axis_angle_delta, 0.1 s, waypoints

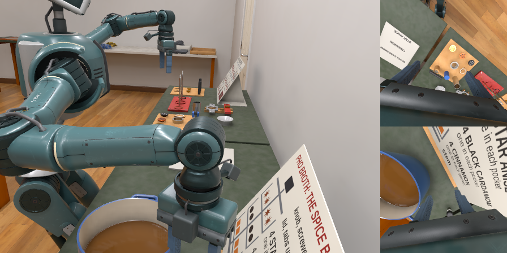R 235 -687 162, -1 0 -100, 68 -73 -1, 54. L 424 240 310, 0 0 -100, 0 100 0, 110. Base. Camera 100 -1020 531, 32 88 -36, 95 -32 4

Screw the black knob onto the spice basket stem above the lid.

right position: -5.2 -5.2 -3.2; rotation: -0.02 -0.01 1.00 4.7
left position: 0.0 0.0 0.0
base: 0.0 0.0 0.0
